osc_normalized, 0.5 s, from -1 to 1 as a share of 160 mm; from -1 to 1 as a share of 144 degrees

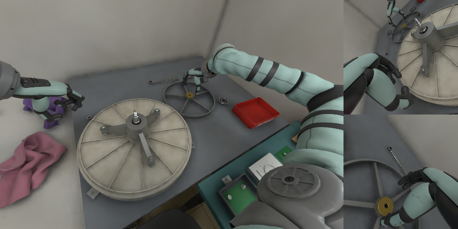R 539 -384 71, 0 0 -100, 99 13 0, 67, tips 13 -1 105, 20 79 106, 6 79 105. L 483 51 155, 0 1 -100, -39 92 1, 11, tips 15 -23 90, 15 -56 92, 5 -36 62. Base. Head -30 38. Camera 182 -44 433, 53 -39 -75, -48 -87 11

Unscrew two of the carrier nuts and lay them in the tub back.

[-0.130, 0.397, 0.399, 0.000, 0.000, -0.043, -0.68, 0.000, 0.000, 0.000, 0.000, 0.000, 0.000, 0.000, 0.000, 0.000, -0.024, -0.290, -0.076, 0.001, 0.000, -0.017, 0.73, 0.000, 0.000, 0.000, 0.000, 0.000, 0.000, 0.000, 0.000, 0.000, 0.000, 0.000, 0.000, 0.000, 0.000]
